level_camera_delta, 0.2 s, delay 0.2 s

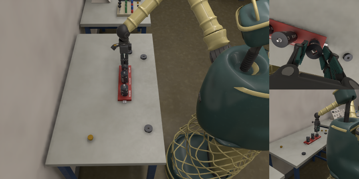R -63 1031 1120, 0 100 0, -3 0 100, 48. Base. Camera 1153, 0 77 64, 100 -1 0

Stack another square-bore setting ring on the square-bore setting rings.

R500538501500499500490 B500500500
